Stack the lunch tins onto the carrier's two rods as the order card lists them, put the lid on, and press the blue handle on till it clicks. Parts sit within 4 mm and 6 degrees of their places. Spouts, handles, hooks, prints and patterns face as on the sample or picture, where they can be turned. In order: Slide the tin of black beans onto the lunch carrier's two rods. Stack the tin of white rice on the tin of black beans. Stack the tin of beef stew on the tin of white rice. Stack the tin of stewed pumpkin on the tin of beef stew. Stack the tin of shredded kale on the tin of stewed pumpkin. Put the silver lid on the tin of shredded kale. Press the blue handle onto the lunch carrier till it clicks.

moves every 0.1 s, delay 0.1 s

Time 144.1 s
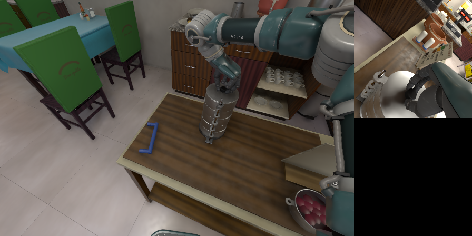C549 R546584361501600498596499472016t514531625i524562625m506562625r490543556l478542551e566520301 E507549

hold
Rt501512497i498494498m500494498
Rt500504499i499498499m500498499
R499500499t500499500i500501500m500501500
Rt500499500i501501500m500501500
R498499499t500498500i501502500m500502500
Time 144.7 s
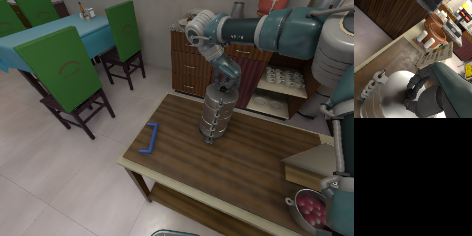C549 R546584361500600498596499472018t514530625i524563625m506563626r490543556l478542551e566521301 E507549

Rt500498500i500502500m500502500
R498497498t500494500i500505500m500506500r500499501l500499501
R499491498t500493500i500505500r500499502l501497503
R499483499t501496500i500503500r500498506l500499504
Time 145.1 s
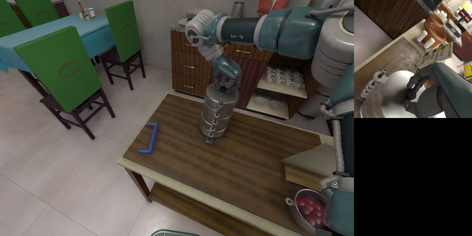C549 R546584361501600498596499472024t514528625i524566625m506566626r490543556l478542551e566520301 E507549

R499477499r500499504l500499503
R499475499l500499506
R499478499r500500502l501499504
R498484499l501500504
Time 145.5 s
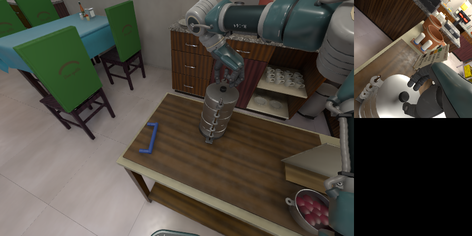C549 R546575361501600498596499472031t515523625i524569625m506570626r490541561l478539555e565517300 E507549

R498491499r500500502
Rr500500502
Rr500500502
Rr500500502
Rr500500502
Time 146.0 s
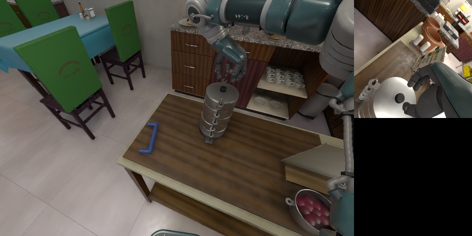C549 R546571361501600498596499472031t515523625i524569625m506570626r490541564l479539559e565515299 E507549

hold
B501502501
B503507505
B506516510
B510526516
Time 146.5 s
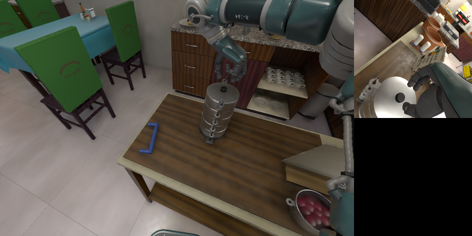C549 R546571361500600498596499472031t515523625i524569625m506570626r490541566l479539559e564515300 E507549

B514534521
B517542526
B519548529
B521554533
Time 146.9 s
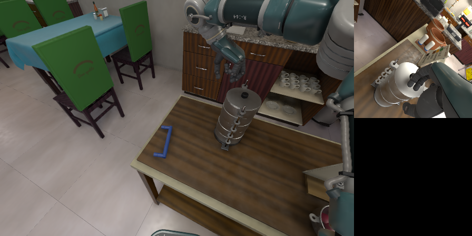C549 R545571361501600498596499472031t515523625i524569625m506570626r490541566l479539559e563516300 E507549

R500499498500500500500 B522558536
R499499498 B524563539
B525566541
B526567542
